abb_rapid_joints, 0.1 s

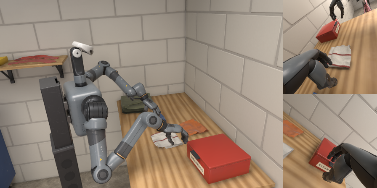R joints -13 19 3 144 3 -82 23, 452 -348 157, 23 -6 -97, 93 -27 24, 44, tips 17 17 123, 26 77 125, 6 77 124, -15 77 121. L joints 82 68 -95 128 63 -34 32, 485 26 120, 0 -1 -100, -51 86 0, 44, tips 17 -17 124, 26 -77 124, 6 -77 125, -15 -77 121. Torso joints 638. Base. Camera -120 -1192 844, 38 85 -37, 90 -43 -6
T_ROB_R: MoveAbsJ [-13.4,19.2,3.4,143.9,2.9,-82.1,23.3], vmax, fine, tool0;
T_ROB_R: g_MoveTo 44.0;
T_ROB_R: Set_thumb [16.5,16.6,123.3];
T_ROB_R: Set_index [26.3,77.0,125.0];
T_ROB_R: Set_middle [5.6,77.1,124.4];
T_ROB_R: Set_ring [-15.3,77.1,120.9];
T_ROB_L: MoveAbsJ [81.6,67.5,-94.7,128.5,62.6,-33.6,31.9], vmax, fine, tool0;
T_ROB_L: g_MoveTo 44.0;
T_ROB_L: Set_thumb [17.1,-16.8,123.6];
T_ROB_L: Set_index [26.3,-77.1,124.4];
T_ROB_L: Set_middle [5.6,-77.3,124.8];
T_ROB_L: Set_ring [-15.3,-77.0,120.8];
Set_torso [638.4];
Set_base [0.0,0.0,0.0];

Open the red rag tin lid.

T_ROB_R: MoveAbsJ [-12.8,15.1,5.2,143.6,1.6,-81.7,19.4], vmax, fine, tool0;
T_ROB_R: g_MoveTo 43.6;
T_ROB_R: Set_thumb [16.6,17.1,124.2];
T_ROB_R: Set_index [26.2,77.0,124.2];
T_ROB_R: Set_ring [-15.4,77.1,120.9];
T_ROB_L: MoveAbsJ [81.4,68.2,-94.2,128.9,61.4,-34.7,34.5], vmax, fine, tool0;
T_ROB_L: Set_thumb [17.0,-16.9,123.6];
T_ROB_L: Set_index [26.0,-77.4,124.4];
T_ROB_L: Set_middle [5.6,-77.8,124.8];
T_ROB_L: Set_ring [-15.4,-77.8,121.1];
